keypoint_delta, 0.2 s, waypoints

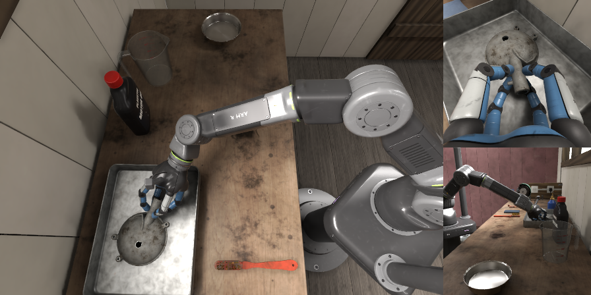R -196 658 85, -48 56 -67, -33 59 74, 23, tips 0 -18 146, 19 4 146, -1 20 148, -16 -2 145. Camera 696, -2 93 37, 100 2 0

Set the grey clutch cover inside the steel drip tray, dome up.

R500499499502499498498504505t500498500i501500500m500502500r498500500
